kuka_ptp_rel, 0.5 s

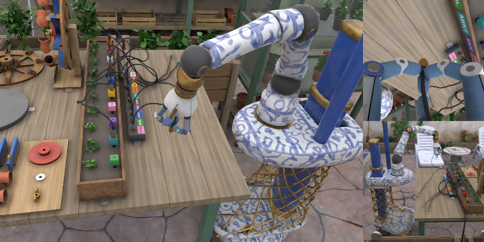R joints -56 30 -40 83 5 72 84, 522 186 210, 11 -22 -97, 41 -88 24, 6, tips 0 -13 134, 8 6 131, -8 5 131. Torso joints 491. Base. Camera 697 869 805, -22 -75 -63, -97 21 9

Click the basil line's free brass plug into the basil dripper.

PTP_REL {A1 13.15, A2 15.51, A3 6.60, A4 -26.03, A5 4.70, A6 4.81, A7 -12.45}
GRIP(0.0)
SET_middle({middle_x 1.4, middle_y -0.6, middle_z -1.1})
